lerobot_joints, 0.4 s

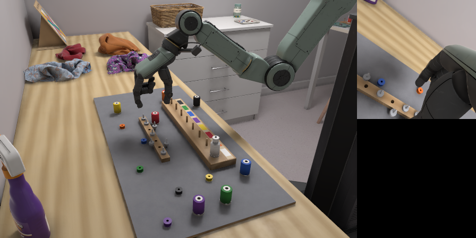R joints 11 24 102 8 -89 -10, 693 -73 117, 1 0 -100, 100 3 1, 46, tips 20 10 149, 20 97 150, 8 53 90, -14 48 80. Torso joints 617. Camera 867 746 512, -26 -83 -48, -95 30 0
{"j1.pos": 11.1, "j2.pos": 23.9, "j3.pos": 102.1, "j4.pos": 7.7, "j5.pos": -89.3, "j6.pos": -10.4, "grip.pos": 40, "thumb_x.pos": 19.8, "thumb_y.pos": 9.9, "thumb_z.pos": 149.0, "index_x.pos": 19.7, "index_y.pos": 97.1, "index_z.pos": 150.2, "middle_x.pos": 7.7, "middle_y.pos": 52.7, "middle_z.pos": 89.9, "ring_x.pos": -13.7, "ring_y.pos": 48.3, "ring_z.pos": 80.1, "t1.pos": 616.9}

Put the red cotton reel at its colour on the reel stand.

{"j1.pos": 15.2, "j2.pos": 21.6, "j3.pos": 101.5, "j4.pos": 10.7, "j5.pos": -87.0, "j6.pos": -14.9, "grip.pos": 23, "thumb_x.pos": 19.8, "thumb_y.pos": 25.9, "thumb_z.pos": 149.0, "index_x.pos": 19.8, "index_y.pos": 85.5, "index_z.pos": 150.2, "middle_x.pos": 7.7, "middle_y.pos": 52.7, "middle_z.pos": 89.8, "ring_x.pos": -13.8, "ring_y.pos": 48.3, "ring_z.pos": 80.1, "t1.pos": 616.9}
